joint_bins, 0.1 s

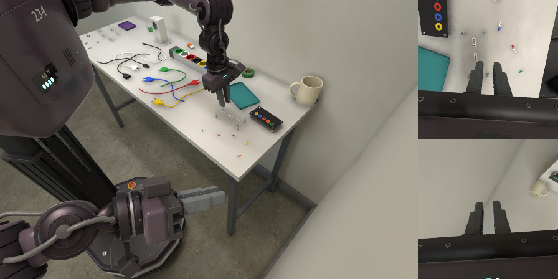R joints -25 50 16 138 -28 -18 22, 494 -201 1072, 85 44 -29, -52 62 -59, 15. L joints 71 55 -76 108 -83 -16 98, 475 222 921, 17 -5 -98, -67 -74 -7, 15. Torso joints 750. Camera 523 -361 1416, -12 63 -77, 99 13 -5

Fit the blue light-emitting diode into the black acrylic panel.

128 125 121 122 136 143 110 34 135 116 114 112 132 135 120 34 128
